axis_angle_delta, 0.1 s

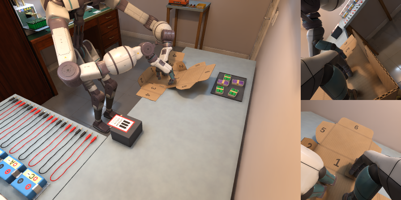R 733 -76 881, -3 17 -98, 100 -1 -3, 59, tips 21 18 153, 30 96 155, 5 98 155. L 693 40 864, 29 0 -96, -9 100 -2, 40, tips 21 -28 153, 29 -88 154, 6 -90 154. Base. Camera 1125 -1014 1582, -36 66 -66, 88 47 -1

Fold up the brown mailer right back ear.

right position: 0.3 0.2 -0.5; rotation: -1.00 -0.01 0.05 1.8; gripper: 5.9; thumb: 0.0 -0.1 0.0; index: 0.0 0.2 0.0
left position: 0.1 0.2 -1.0; rotation: 0.95 0.32 0.06 1.0; gripper: 4.3; thumb: 0.0 0.2 0.0; index: 0.1 -0.1 0.1; middle: 0.0 0.0 0.0
base: 0.0 0.0 0.0
